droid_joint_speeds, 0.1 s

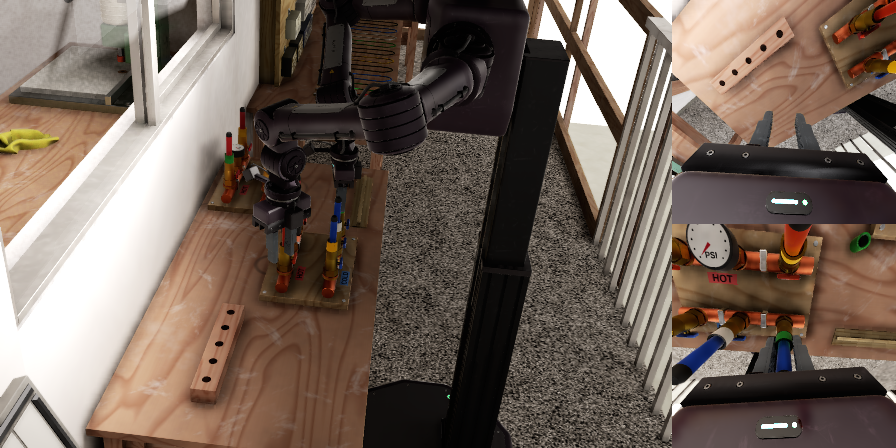R joints 80 25 -124 114 -57 -23 -15, 294 -91 149, 0 0 -100, 17 -99 0, 24. L joints 97 71 -118 116 -70 -7 -87, 379 319 255, 0 0 -100, -64 -77 0, 32. Torso joints 934. Base. Camera 188 1592 1097, 6 -86 -51, -99 -10 6

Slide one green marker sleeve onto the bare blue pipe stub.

[0.00, 0.00, 0.00, 0.00, 0.00, 0.00, 0.01, 0.65, 0.00, 0.01, 0.00, 0.00, 0.00, 0.00, 0.00, 0.71, 0.000, 0.000, 0.000, 0.00]
